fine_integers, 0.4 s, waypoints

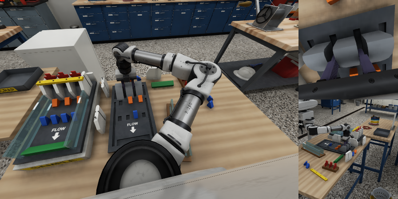R 716 31 63, 0 1 -100, 0 -100 -1, 44. Base. Head -10 52. Camera 244 -14 508, 61 -11 -78, -18 -98 0
71578,3086,6336,-31340,71,-63,4373,0,0,0,-1822,8991

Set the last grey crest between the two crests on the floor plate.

71580,3082,6339,-31311,62,-63,5873,-3,-3,0,-1817,8990
